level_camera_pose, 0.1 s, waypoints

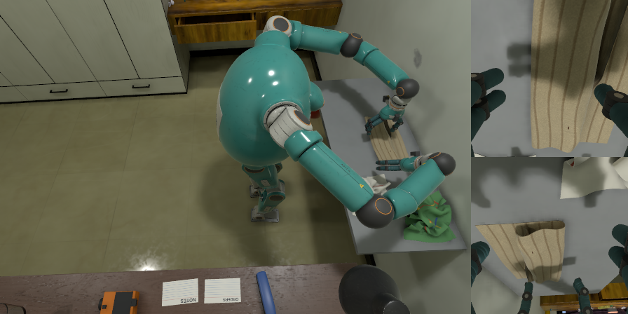R 592 935 528, -1 87 49, -100 -1 -2, 118, tips 0 -68 145, 12 67 146, -12 67 147. L 588 946 712, 0 100 -2, 100 0 3, 87, tips 0 53 146, 12 -51 147, -12 -51 146. Base. Camera 1840, -4 85 53, 100 5 0
R648734382499587549400499498118t500500500i500500500m500500500 L647737428500600498600500503087t500500500i500500500m500500500 B500500500

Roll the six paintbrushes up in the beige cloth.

R648733382499587549400499498119t500499500 L650736428500600498600500503088i500499500
